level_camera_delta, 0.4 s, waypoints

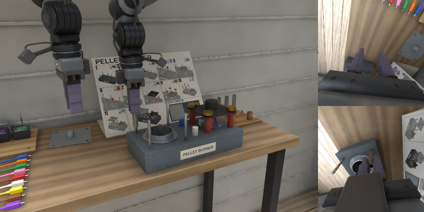R -81 230 692, 0 100 -1, -30 1 95, 15. L -218 185 587, 0 100 0, -51 0 86, 36. Base. Camera 373, -1 31 95, 100 3 0

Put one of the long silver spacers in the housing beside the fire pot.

R500523500501499501515 L500500500 B500500500
